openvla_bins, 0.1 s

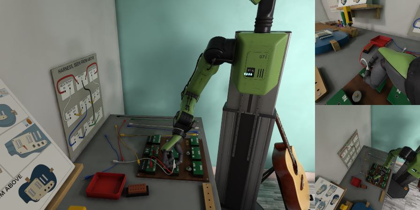R 72 266 856, 20 96 -18, -94 14 -31, 0, tips 18 37 106, 18 56 109, 7 45 62, -10 43 56. Base. Camera 1412, -2 -92 -38

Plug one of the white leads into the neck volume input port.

130 129 128 128 128 128 0 128 128 128 128 128 128 128 128 128 128 128 128 128 128 128
